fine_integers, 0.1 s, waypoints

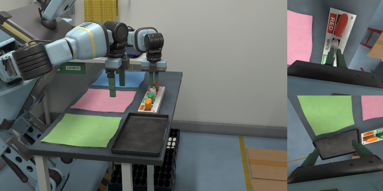R 500 -239 183, 0 0 -100, 6 100 0, 104. L 583 101 73, 0 1 -100, 100 1 0, 10. Base. Camera 811 -1400 642, -17 91 -38, 98 18 -2
50024,-23863,18345,931,31380,-18,10401,58275,10126,7269,-22034,-22283,-31,998,0,0,0

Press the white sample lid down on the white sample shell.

49018,-21371,17583,2812,31268,-18,9655,57622,10692,9056,-22063,-22270,27,1373,32,25,0
